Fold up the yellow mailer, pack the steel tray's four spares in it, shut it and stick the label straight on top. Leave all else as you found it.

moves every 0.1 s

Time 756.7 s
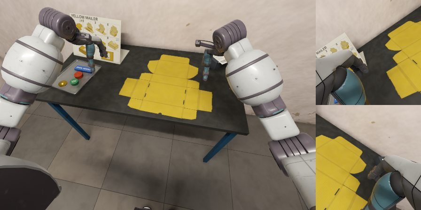C554 R562629396498599489521511597107t521493653i530619657m506622654e608616283 L424620406498600492480492402107t522506653i530379655m506378654e370610293 E511554

R519542519494501502500i500497498m500489500 L539515531495501501500t500489500i500510500m500511500
R519542518494501502500t500504499i500496499m500489500 L538514531496501501500t500489500i500510500m500511500
R518544518495501501500t500501498i500493499m500489500 L539516533496501501500t500489500i500510500m500511500
R516546516496501501500t500504499i500490500m500489500 L539520533496501501500t500489500i500511500m500511500
R513546513497500501500t500508500i500490500m500489500e494502503 L538523531496501501500t500489500i500510500m500511500
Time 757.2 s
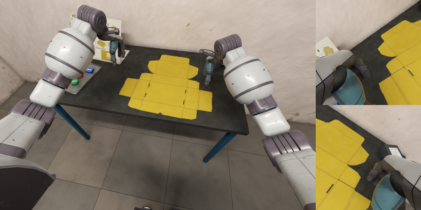C554 R572649405495598479522522595086t522503654i530611655m506607654e604617286 L443627422496598483479483404076t522490653i530394655m506393654e392610314 E511554

R507546507t500510500i500489500m500495500 L533527527497501501500t500498500i500501500m500501500
R503542503500500500500t500511500i500490500m500495500 L528531523497501501500t500487499i500508499m500504499
R500527500t500510500i500495500m500497500 L521538517t500501500i500502500m500502500
R500510500t500499500i500499500m500499500 L515543513499500500500t500498500i500504500m500505500
Rt500507499i500494499m500495499 L508547507t500494500i500505500
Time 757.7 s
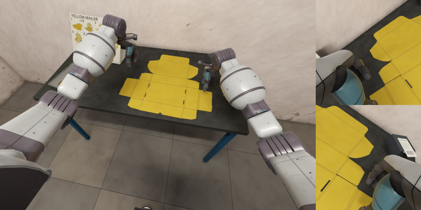C554 R574668407494597476522525594060t522517653i530597655m506597655e601619285 L457644434494597476477476406057t522480653i530403655m506402654e408611322 E511554

Rt500499500i500498500m500499500 L503548502t501481497i500513498m500505499
Rt500504500i500499500 L499549499t500499500i500501500m500501500
L499546499t499507500i500495500
L499529500i500492501
hold
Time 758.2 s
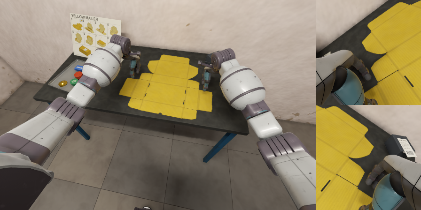C554 R574668407494597476522524594056t522519653i530596654m506596654e602620285 L459668435495597476477475406054t521479653i530405654m506405654e412617319 E511554

L499500500
hold
hold
hold
hold
R500500501 L501500501
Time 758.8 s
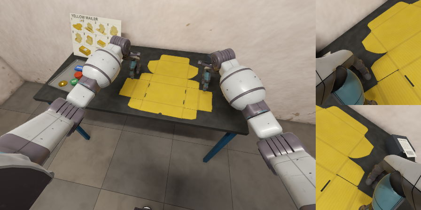C554 R574668408494597476522524594056t522519653i530596654m506596654e602620285 L459668435495597476478476406056t521480653i530404655m506404654e412617318 E511554

hold
hold
hold
hold
L500499500e490492503
Le482484506
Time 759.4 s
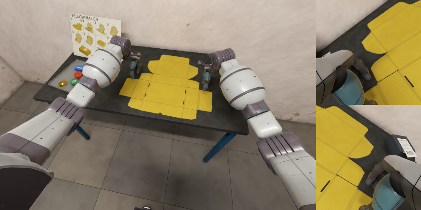C554 R574668408494597476522524594056t522519653i530596654m506596654e601620285 L459668435495597476478476406056t521480653i530404655m506404654e411616319 E511554

Le479480508
Le480480508
Le481479508
L500500500e483478508
Le485477508
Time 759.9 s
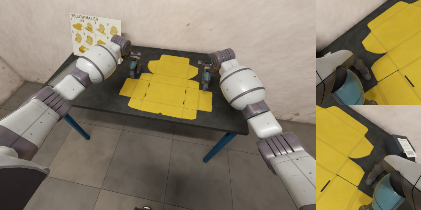C554 R574668408494597476522524594056t522519653i530596654m506596654e602620285 L459668435494597477478476406056t521480653i530404655m506404654e401605323 E511554

L500501499e486478508
Le487478508
Le489478508
hold
hold
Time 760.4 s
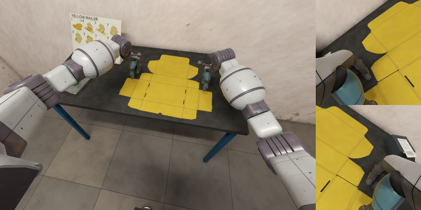C554 R574668408494597476522524594056t522519653i530596654m506596654e602619285 L459668435494597477478476405056t521480653i530404655m506404654e395595327 E511554

hold
hold
hold
R500514500 L500514500
R499528500 L500528500
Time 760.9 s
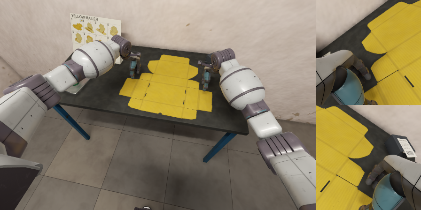C554 R574668408494597476522524594056t522519653i530596654m506596654e601620285 L459668435495597477478476406056t521480653i530404655m506404654e396595327 E511554

R499532499 L500532499
R500520501 L500520501e504505500
R501509500 L500509501
hold
hold
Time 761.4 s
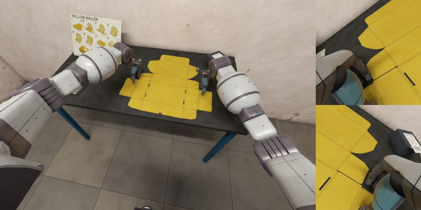C554 R574678409494597477522524595056t522519653i530595654m506596654e599622285 L459678436495597477478477405055t521480653i530406654m506404654e399598327 E511554

Ri500501501 Li500497500
R499505499 L500506498
R495503497 L502504494i501496501
R491502493i501502500 L504501489i501496501m500499500
R491502487 L502501483i501497501
